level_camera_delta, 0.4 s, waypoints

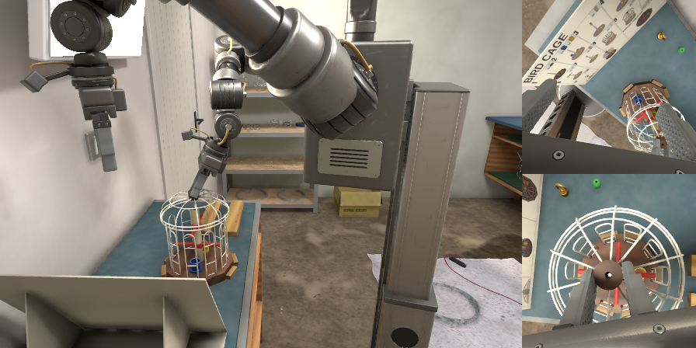R -191 358 860, -47 88 -10, -21 0 98, 29. L -280 166 569, 0 100 0, -48 0 88, 110. Base. Camera 1451, 0 34 94, 100 1 0

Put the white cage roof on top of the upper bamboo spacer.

R500510500500500500472 L500500500 B500500500
